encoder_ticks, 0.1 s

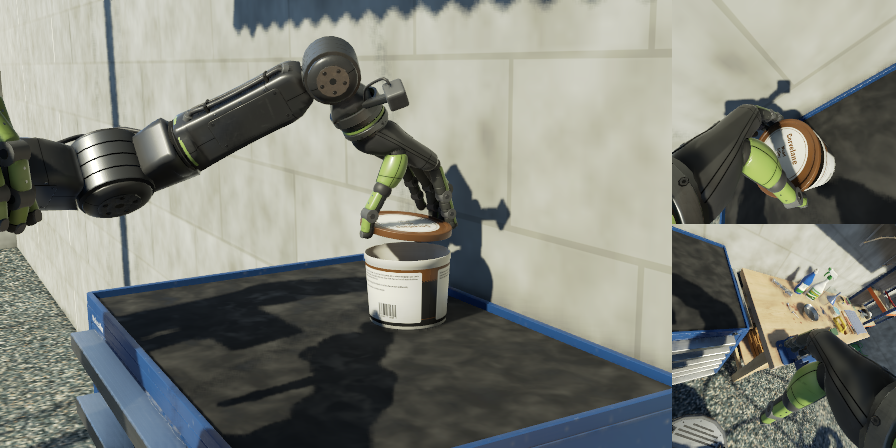R joints 133 8 -89 108 -84 90 -80, 355 67 240, 0 0 -100, 100 0 0, 96, tips 15 -12 123, 21 106 124, 4 106 125, -13 107 122, -28 104 102. L joints 74 60 -39 59 40 -86 35, 545 633 123, 0 0 -100, -63 -77 1, 96, tips 13 18 120, 22 -108 123, 4 -108 125, -12 -106 122, -28 -99 105. Torso joints 439. Camera 785 -400 335, -31 93 -19, 95 31 -2
3558,2139,1035,3271,1091,3071,1134,96,15,-12,123,21,106,124,4,106,125,-13,107,122,-28,104,102,2884,2734,1602,2718,2498,1073,2445,96,13,18,120,22,-108,123,4,-108,125,-12,-106,122,-28,-99,105,439

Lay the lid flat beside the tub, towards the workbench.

3557,2140,1035,3272,1091,3071,1133,96,15,-12,123,21,106,124,4,106,125,-13,107,122,-28,104,102,2902,2697,1592,2700,2475,1067,2458,95,13,-14,125,19,-87,128,5,-94,125,-11,-100,124,-28,-99,105,439
